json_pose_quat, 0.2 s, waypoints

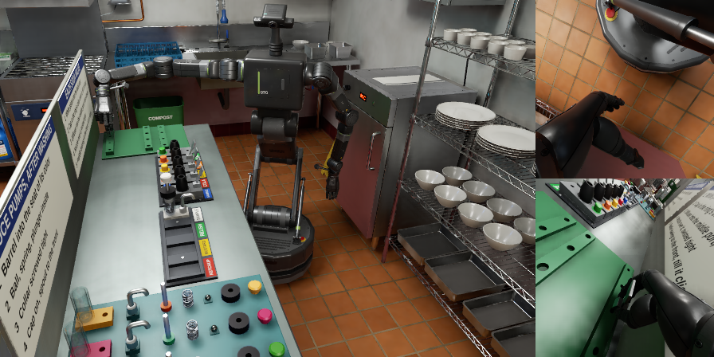R 338 -719 976, 3 -6 -100, 89 45 0, 14, tips 15 33 124, 23 62 125, 6 62 125, -10 40 59, -21 39 53. L -223 320 429, -73 0 -68, -68 0 73, 96, tips 15 12 123, 21 -106 124, 4 -106 125, -13 -107 122, -28 -104 102. Base. Camera 1915 258 1705, -86 -13 -50, -16 99 2
{"right": {"position": [0.338, -0.719, 0.976], "rotation": [0.028, 0.523, 0.852, -0.016], "gripper": 0.014, "thumb": [0.015, 0.033, 0.124], "index": [0.023, 0.062, 0.125], "middle": [0.006, 0.062, 0.125], "ring": [-0.010, 0.040, 0.059], "little": [-0.021, 0.039, 0.053]}, "left": {"position": [-0.223, 0.320, 0.429], "rotation": [0.281, 0.648, -0.649, -0.282], "gripper": 0.096, "thumb": [0.015, 0.012, 0.123], "index": [0.021, -0.106, 0.124], "middle": [0.004, -0.106, 0.125], "ring": [-0.013, -0.107, 0.122], "little": [-0.028, -0.104, 0.102]}, "base": [0.000, 0.000, 0.000]}

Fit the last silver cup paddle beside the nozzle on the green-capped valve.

{"right": {"position": [0.345, -0.687, 1.002], "rotation": [0.027, 0.524, 0.851, -0.016], "gripper": 0.000, "thumb": [0.018, 0.060, 0.113], "index": [0.022, 0.049, 0.120], "middle": [0.006, 0.050, 0.120], "ring": [-0.010, 0.041, 0.057], "little": [-0.021, 0.040, 0.052]}, "left": {"position": [-0.223, 0.321, 0.428]}}
